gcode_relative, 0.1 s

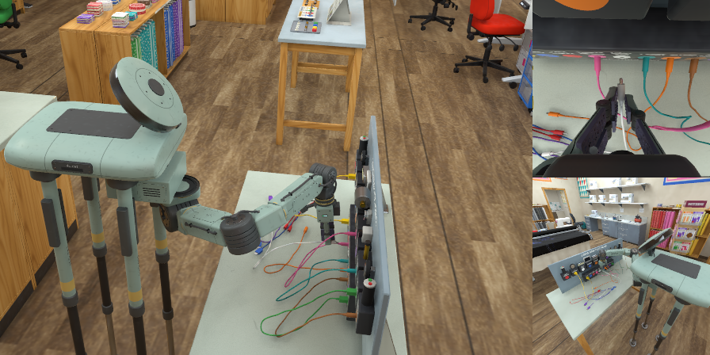R 714 53 122, 16 0 -99, 2 -100 0, 11. Base. Camera 672 -1475 1259, -10 85 -52, 99 13 3

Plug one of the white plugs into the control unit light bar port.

G91 G1 X7.7 Y-0.2 Z-10.9 A0.0 B0.0 C0.0 S0.0
